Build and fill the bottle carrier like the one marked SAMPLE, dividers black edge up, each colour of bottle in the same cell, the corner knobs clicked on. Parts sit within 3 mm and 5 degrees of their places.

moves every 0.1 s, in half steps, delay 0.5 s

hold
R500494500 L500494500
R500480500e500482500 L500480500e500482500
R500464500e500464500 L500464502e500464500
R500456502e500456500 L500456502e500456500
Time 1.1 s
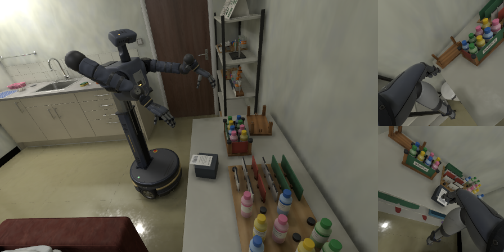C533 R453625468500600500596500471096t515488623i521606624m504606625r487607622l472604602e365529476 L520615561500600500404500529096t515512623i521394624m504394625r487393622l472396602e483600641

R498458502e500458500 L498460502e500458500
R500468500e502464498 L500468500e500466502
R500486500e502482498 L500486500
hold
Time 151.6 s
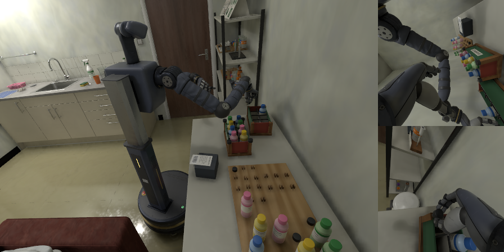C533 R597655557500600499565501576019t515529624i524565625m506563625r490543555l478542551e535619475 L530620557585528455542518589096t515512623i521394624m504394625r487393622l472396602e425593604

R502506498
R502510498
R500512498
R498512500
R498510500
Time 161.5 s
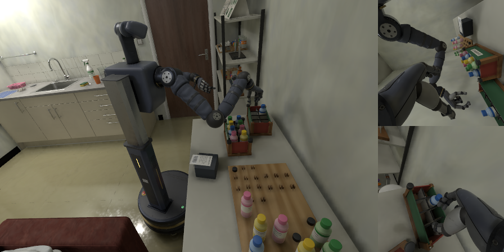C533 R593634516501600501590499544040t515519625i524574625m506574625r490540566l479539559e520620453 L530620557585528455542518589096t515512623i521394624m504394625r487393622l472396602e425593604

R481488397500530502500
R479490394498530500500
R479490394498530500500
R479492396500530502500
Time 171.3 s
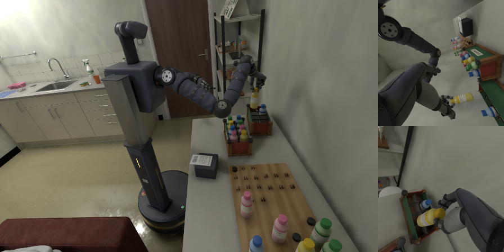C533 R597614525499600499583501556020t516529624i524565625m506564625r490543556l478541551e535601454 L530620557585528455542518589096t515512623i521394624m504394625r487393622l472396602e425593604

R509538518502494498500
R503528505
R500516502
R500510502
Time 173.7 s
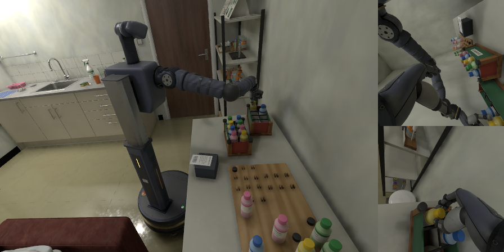C533 R604652549500600500566500575020t516529624i524565625m506564625r490543556l478541551e545589465 L530620557585528455542518589096t515512623i521394624m504394625r487393622l472396602e425593604

Re478574508
Re473582515
R500498500e471580523
Re471576533
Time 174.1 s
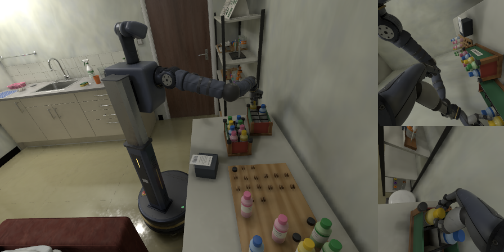C533 R604652549500600500566500575020t516529624i524564625m506564625r490543556l478541551e545591465 L530620557585528455542518589096t515512623i521394624m504394625r487393622l472396602e425593604

Re470572539
Re471566546
Re470560553
Re469554559
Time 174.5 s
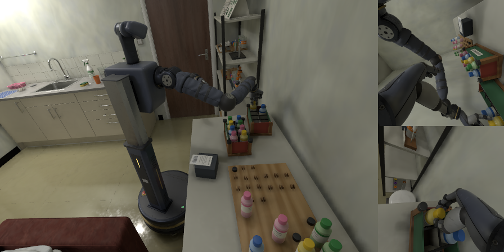C533 R604652549500600500566500575020t516529624i524564625m506564625r490543556l478541551e541604467 L530620556585528455542518589096t515512623i521394624m504394625r487393622l472396602e425593604

Re473546558
hold
hold
hold
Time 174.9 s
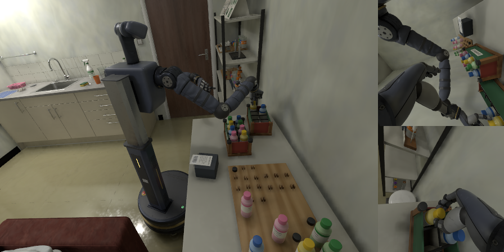C533 R604652549500600500566500575020t516529624i524564625m506564625r490543556l478541551e534620475 L530620556585528455542518589096t515512623i521394624m504394625r487393622l472396602e425593604

Rt500515496i499492498m500493497 L492500513507502493500
R498496500t500506499i500496499m500497499 L484502530515504484500
R498472502t500499500i500501500m500501500 L478506543520506479500
R500448502t500498500i500502500m500502500 L475508548525508476500
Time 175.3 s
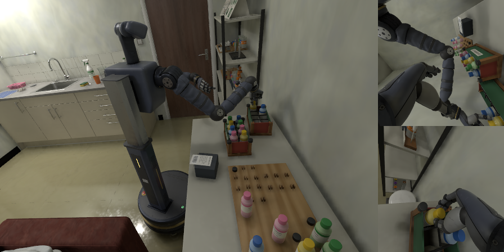C533 R604652549500600500566500575020t516529624i524564625m506564625r490543556l478541551e529629485 L530620557585528455542518589096t515512623i521394624m504394625r487393622l472396602e425593604

R500446500t500498500i499504500m500503500e515486509 L474508550527508475500
R498460500t500497500i500504500m500504500 L474508550525508474500
R498480500t500493500i500507500m500508500r500500503l500499502 L476510551525508474500
R500494500m500507500r500499504l501498505 L476514553527508475500
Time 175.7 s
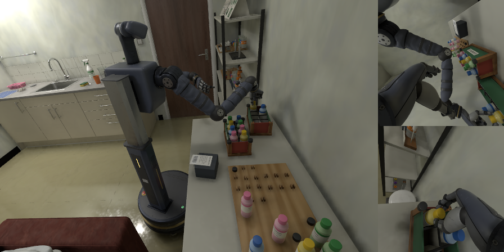C533 R604652549500600500566500575021t515528624i524564625m506564625r490543556l478541551e529629485 L528621561586525455544508589096t515512623i521394624m504394625r487393622l472396602e423593606

Ri500504500r500498507l500499504 L476516553527508475500
L474516550527508476500
Rr500501503l500500502 L474516550525508476500
Rr500500502 L474516550525508474500
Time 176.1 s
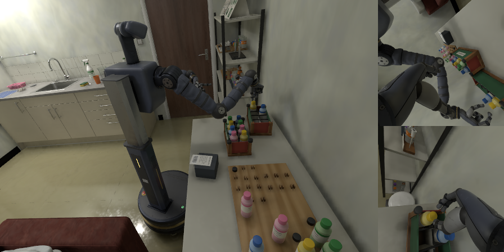C533 R604641549500600500566500575030t515524624i524570625m506569625r490543556l478541552e532626486 L522622573587516454549479585096t515512623i521394624m504394625r487393622l472396602e416591612

Rr500500502 L476518551527508475500
Rr500499503l501500502 L476520551527506475500
Rr500500502 L476522553525506474500
Rr500499501 L476522553525508474500
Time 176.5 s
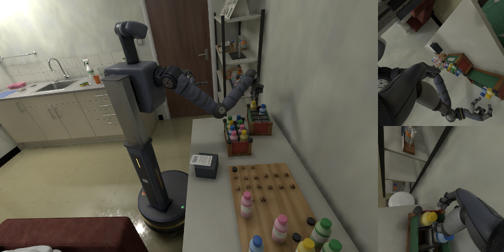C533 R604641549500600500566500575039t515520624i524574625m506574625r490541563l478540556e532625486 L516626585587509451547453575096t515512623i521394624m504394625r487393622l472396602e410591615

Rl500500501 L476522553527508476500
L476524553527508476500
Rl500499501 L476526551525508474500
L476526551525506474500
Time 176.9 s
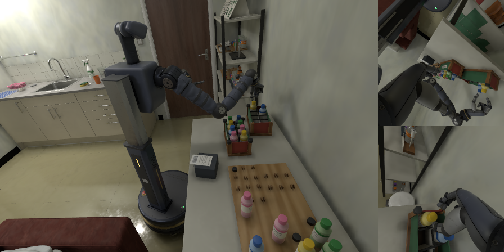C533 R604641549500600500566500575039t515520624i524574625m506574625r490541566l479540558e532626486 L511630596585502447539430560096t515512623i521394624m504394625r487393622l472396602e404593618

L476528553527506475500
L476530553527508475500
L476528551525508474500
L477530549525506476500
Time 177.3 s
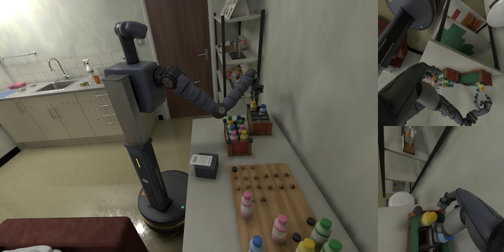C533 R604641549500600500566500575039t515520624i524574625m506574625r490540566l478540559e532626486 L506634606582498443529415544096t515512623i521394624m504394625r487393622l472396602e400594619

L480526543522506480500
L486520532517504485500
L493510515508502491500
hold
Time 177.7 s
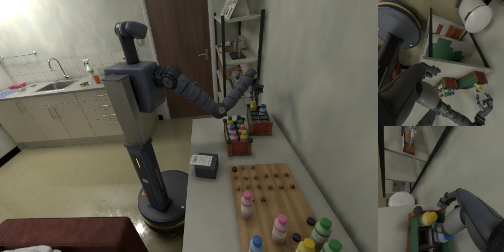C533 R604641549500600500566500575039t515520624i524574625m506574625r490540566l478539560e532626486 L501641617577494437513404525096t515512623i521394624m504394625r487393622l472396602e396598620

L500498500500500500500
hold
R500498498 L502500498 B500500502
B499500509
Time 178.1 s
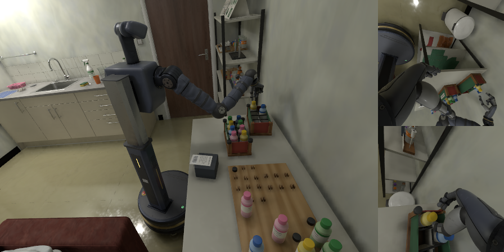C533 R604641549500600500566500575039t515520624i524574625m506574625r490540566l478539560e532626486 L497646625574493433500401510096t515512623i521394624m504394625r487393622l472396602e394601619

L500500500 B499500524
R498500502 L496500501 B498500541
R495498505 L493500505 B497500554
R495498505 B496500562
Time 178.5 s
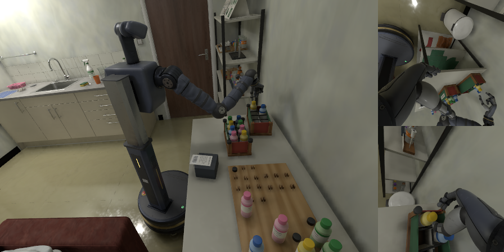C533 R604641549500600500566500575039t515520624i524574625m506574625r490540566l478539560e532625486 L497646625574493433500401510096t515512623i521394624m504394625r487393622l472396602e394601619

B496500567
R498500500 B496500567
R500500500 B496500561
B496500552
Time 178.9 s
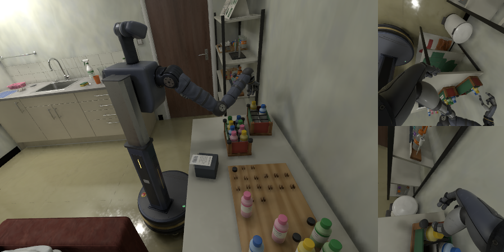C533 R598641569500600500558500582039t515520624i524574625m506574625r490540566l478539560e533626499 L482646633581493442499401510096t515512623i521394624m504394625r487393622l472396602e381601615

B497500539
R503500496 B499500524
L504500499
R505502497 L506500499
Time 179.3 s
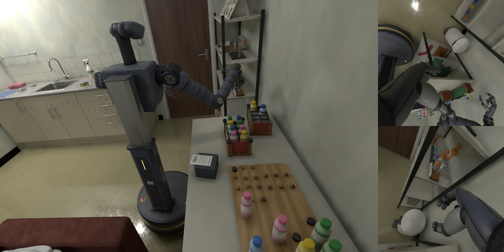C533 R582641600500600500542500591039t515520624i524574625m506574625r490540566l478539560e532626517 L458646642590493457497401510096t515512623i521394624m504394625r487393622l472396602e364601608

hold
hold
hold
hold
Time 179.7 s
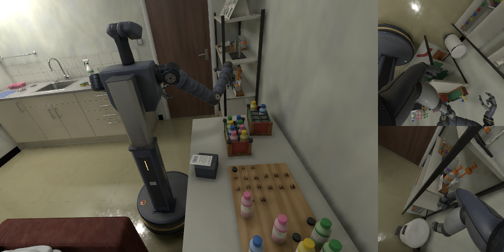C533 R571641616500600500532500595039t515520624i524574625m506574625r490540566l478539560e530625531 L443646645594493467496401509096t515512623i521394624m504394625r487393622l472396602e351602600

hold
hold
R495500471
R489498437500502500500
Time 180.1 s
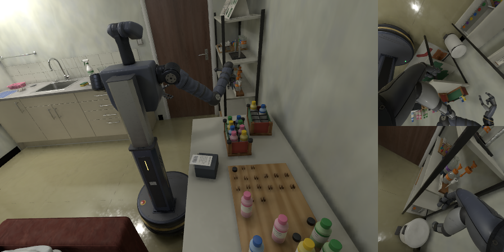C533 R572641615500600500533500595039t515520624i524574625m506574625r490540566l478539560e530625530 L444646645594493466496401509096t515512623i521394624m504394625r487393622l472396602e352602600

R486496412500504500500
R482494397
R481496393500502500500
R481498393500504502500
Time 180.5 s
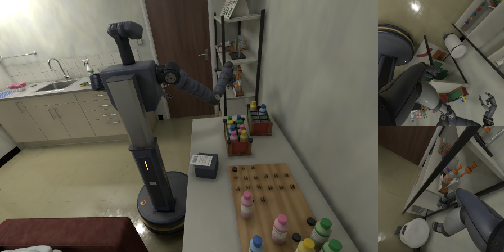C533 R572641613500600500533500594039t515520624i524574625m506574625r490540566l478539560e529626528 L444646645594493466496401509096t515512623i521394624m504394625r487393622l472396602e352601600

R483498393498504502500
R483498393498504500500
R482498391
R482498391500502502500e449516444
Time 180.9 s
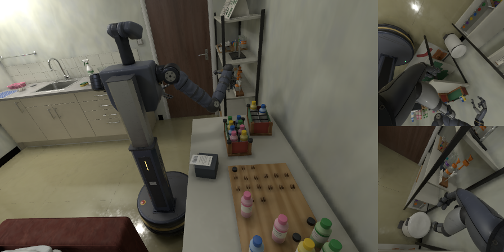C533 R569641595501600500535499594039t515520624i524574625m506574625r490540566l478539560e526631516 L444646645594493466496401509096t515512623i521394624m504394625r487393622l472396602e352602600

R481498393500504502500
R481498393
R481498393498502502500
R483498393498504502500
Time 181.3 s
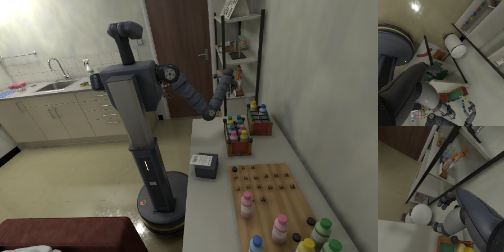C533 R565640568501600500538499593039t515520624i524574625m506574625r490540566l478539560e515636496 L444646645594493466496401509096t515512623i521394624m504394625r487393622l472396602e352602600

R484500391
R482500391500502500500e446482431
R481498393500504500500e446476431
R483496393
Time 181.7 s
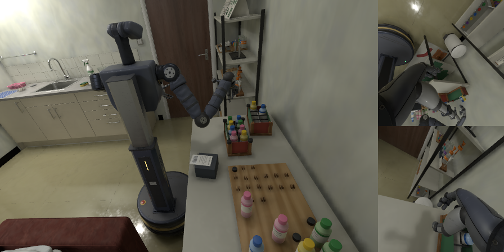C533 R562639547501600500540499592039t515520624i524574625m506574625r490540566l478539560e506638487 L444646645594493466496401509096t515512623i521394624m504394625r487393622l472396602e352601600

R483498393500504502500
R483498393
R483498393500504500500
R483498393e460482472
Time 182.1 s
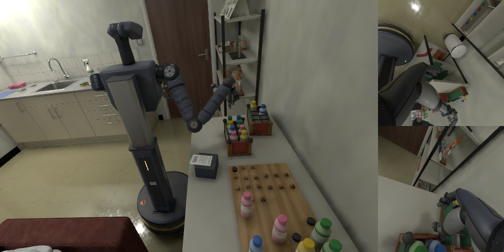C533 R557639520501600500543500590039t515520624i524574625m506574625r490540566l478539560e491635470 L444646645594493466496401509096t515512623i521394624m504394625r487393622l472396602e352602600

R481498393498504502500e466480475
R481498393498504502500e468476474
R483498393e473474473
R483498393500504500500e478474474
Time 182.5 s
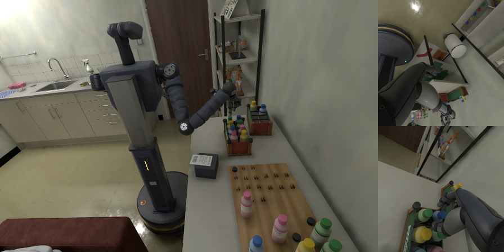C533 R554638497500600501545499589039t515520624i524574625m506574625r490540566l478539560e480631462 L444646645594493466496401509096t515512623i521394624m504394625r487393622l472396602e351602600

R483500393e482472476
R483504393500504500500e486470477
R483514395e490472478
R482526399498504502500e493478482
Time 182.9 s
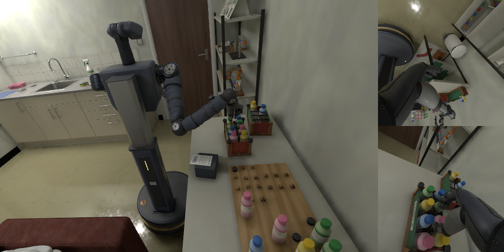C533 R550638473500600500547500588039t515520624i524574625m506574625r490540566l478539560e473627456 L444646645594493466496401509096t515512623i521394624m504394625r487393622l472396602e352602600

R485544406498504502500
R487560414
R488578431498502500500
R492590446e514516511
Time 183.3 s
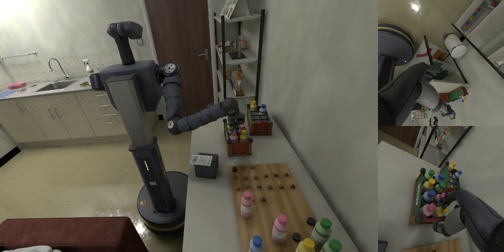C533 R547638452500600501550499587039t515520624i524574625m506574625r490540566l478539560e470622452 L444646645594493466496401509096t515512623i521394624m504394625r487393622l472396602e352601600

R495600462e519522516
R498600477e519520516
R498586487498502500500
R499564496
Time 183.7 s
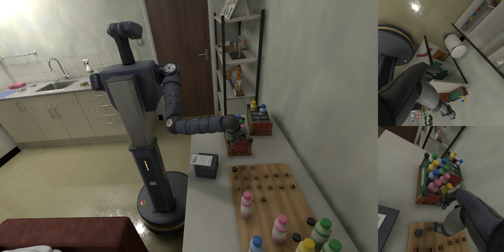C533 R544649432500600501551499586039t515520624i524574625m506574625r490540566l478539560e470618449 L444646645594493466496401509096t515512623i521394624m504394625r487393622l472396602e352601600

R500534500
hold
R500500500
hold
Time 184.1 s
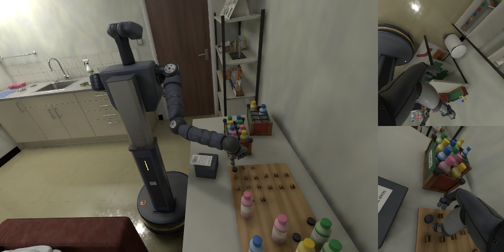C533 R542673424500600500553500585039t515520624i524574625m506574625r490540566l478539560e474622452 L444646645594493466496401509096t515512623i521394624m504394625r487393622l472396602e351602600

R498500500t500504500i500496500m500496500
R496504499t500505500i500495500m500495500
R494510497i500495500m500495500
R496520497t500504500i500495500m500495500
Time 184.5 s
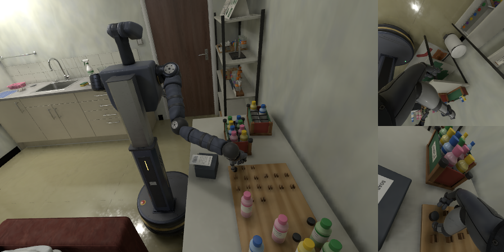C533 R542677424500600500553500585039t515520624i524574625m506574625r490540566l478539560e475623453 L444646645594493466496401509096t515512623i521394624m504394625r487393622l472396602e351602600

R500526500t500504500i500495500m500495500
R500518500t500504500i500495500m500495500
Rt500504500i500495500m500495500
R500500500t500499500i500495500m500497500
Rt500504499i500498499m500498499
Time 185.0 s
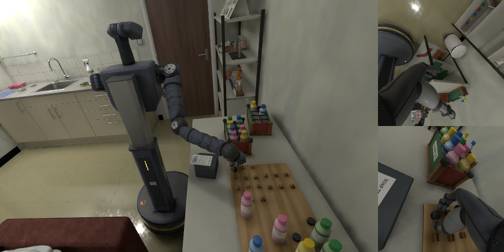C533 R541679424500600500553500585030t515524624i524569625m506569625r490540566l478539560e475623453 L444646645594493466496401509096t515512623i521394624m504394625r487393622l472396602e351602600

Rt500510497i499497498m500497498r500501498l501501498
Rt501517495i499496498m500495497r500500497
Rt501515496i499495498l501501497
Ri499494499m499493498r500500497
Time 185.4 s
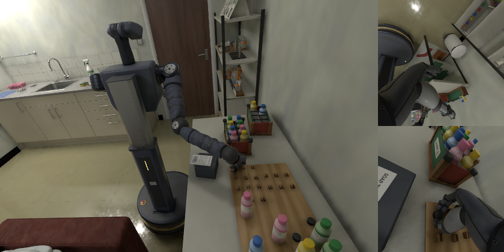C533 R542682424500600500553500585022t515526625i524563626m506564626r490540566l478539560e476624454 L444646645594493466496401509096t515512623i521394624m504394625r487393622l472396602e351602600

Ri499493498r500500497l501500498
Rl500500498
Rm500493497r500500497l500500498
hold
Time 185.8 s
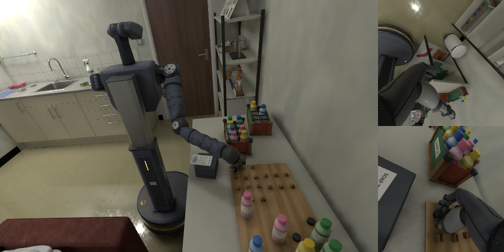C533 R542682424500600500553500585020t515529624i524563625m507564625r490540564l479540557e476624454 L444646645594493466496401509096t515512623i521394624m504394625r487393622l472396602e351602600

R500494500r500501497l500501498
R502468502
R504438503502502500500
R511414508502506500500r500501498l500501498
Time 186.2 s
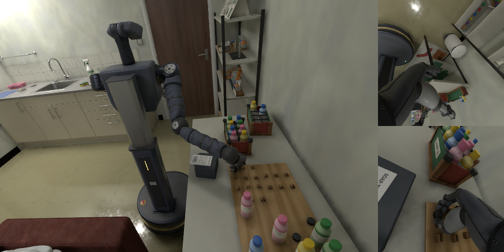C533 R542682424500600500553500585019t515529624i524563625m506564625r490540561l479540555e476624454 L444646645594493466496401509096t515512623i521394624m504394625r487393622l472396602e351602600

R521402516500510500500
R536402527500514500500
R548408537500520500500t502513497r500501499e513498498
R560420550502526500500
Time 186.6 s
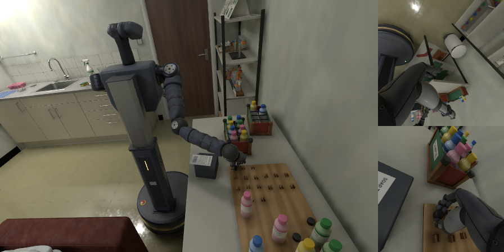C533 R542677424500600500553500585019t515529624i524563625m506563625r490541558l478541553e475623453 L444646645594493466496401509096t515512623i521394624m504394625r487393622l472396602e351602600

R567434557502532500500
R572446562500534500500
R575458567500536500500
R574468573500538500500
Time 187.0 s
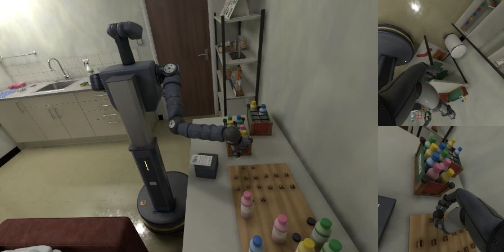C533 R548656429500600500560500580019t515529624i524563625m506563625r490541556l478542551e473620451 L444646645594493466496401509096t515512623i521394624m504394625r487393622l472396602e351602600

R573476577500540500500e544520528
R571484576500540500500
R571490578502538498500
R567494579500538498500
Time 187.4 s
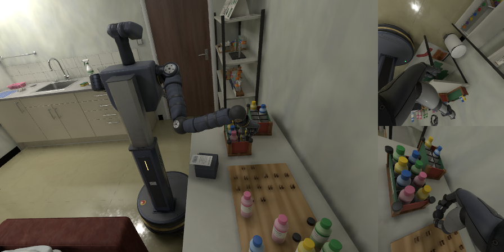C533 R565641443500600500580500560020t516528624i524563625m506563625r490542556l478542551e480622453 L444646645594493466496401509096t515512623i521394624m504394625r487393622l472396602e351602600

R564496581500538500500
R562498583500538500500
R560500584500540500500e560514550
R557500586500540500500
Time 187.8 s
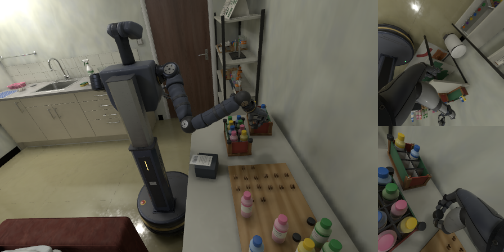C533 R581638461500600500594500534020t516528624i524563625m506563625r490542556l478542551e490626459 L444646645594493466496401509096t515512623i521394624m504394625r487393622l472396602e352601600

R555500587500538498500
R553500589500538498500
R551500589500538500500
R548500592500538500500
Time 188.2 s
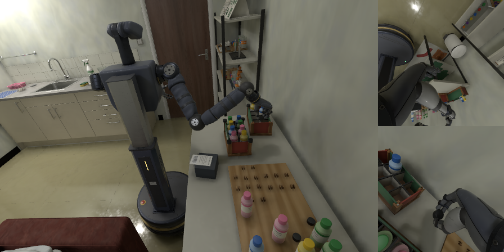C533 R593637476500600500600500509020t516528624i524563625m506563625r490542556l478542551e499628465 L444646645594493466496401509096t515512623i521394624m504394625r487393622l472396602e352601600

R546500594500540500500
R543500596500540500500
R541500597500538500500e562466572
R539498599500538500500
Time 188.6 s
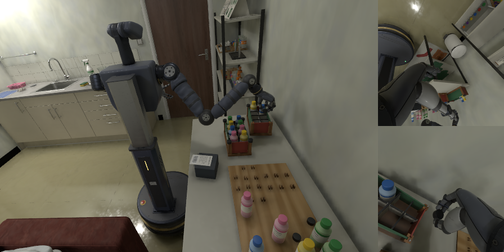C533 R606637499500600500597500476020t516528624i524563625m506563625r490542556l478542551e516628481 L444646645594493466496401509096t515512623i521394624m504394625r487393622l472396602e351601600

R537500598500538500500
R534510600500538500500
R530524599500536500500t500513496m500494498r499501500
R525548586502532498500
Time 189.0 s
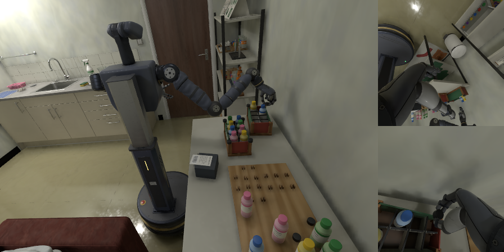C533 R616638520500600500586500449020t516528624i524563625m506563625r490542556l478542551e530623497 L444646645594493467496401509096t515512623i521394624m504394625r487393622l472396602e351602600

R520568569502526498500
R510572543500514500500
R505562519500504498500
R499538508
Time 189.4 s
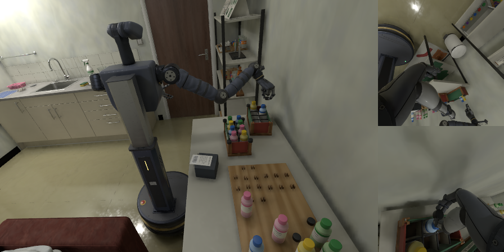C533 R623639539499600499570500429020t516528624i524563625m506563625r490542556l478542551e539615512 L444646645594493467496401509096t515512623i521394624m504394625r487393622l472396602e351602600

R498512502502500500500
hold
hold
R499504504
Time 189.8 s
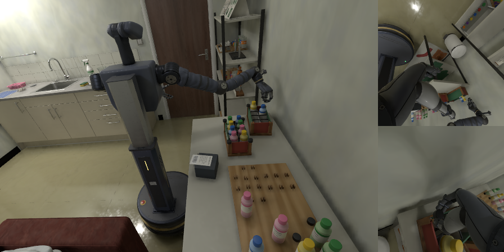C533 R627653551500600499558499418019t515528624i524563625m506564625r489543556l478542551e542608531 L444646645594493467496401509096t515512623i521394624m504394625r487393622l472396602e351602600

R499506504500500498500
R498510502
R498512500
R500512500
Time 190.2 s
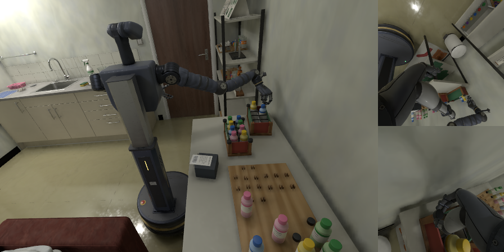C533 R627656552500600500557500418019t515528624i524563625m506564625r489543556l478542551e541608532 L444646645594493466496401509096t515512623i521394624m504394625r487393622l472396602e351602600

R500510500
R500506500
Rt502513496
hold
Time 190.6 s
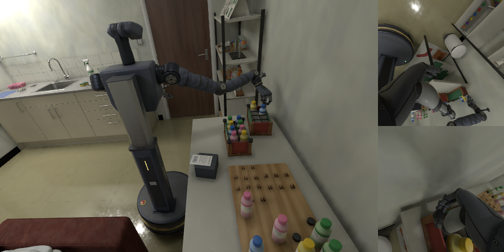C533 R626658552501600500557500418019t515528624i524563625m506564625r489543556l478542551e541609532 L444646645594493466496401509096t515512623i521394624m504394625r487393622l472396602e351602600

hold
hold
hold
R500502500
